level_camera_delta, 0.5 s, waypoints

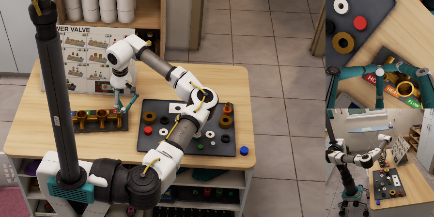R -150 1399 1287, 0 100 -1, -99 0 -13, 13, tips 0 -13 199, 11 7 199, -12 7 199. Base. Camera 1495, 1 74 68, 100 -1 0

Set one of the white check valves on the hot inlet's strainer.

R476512519501500500487t500506498i491494497m509495497 B500500500
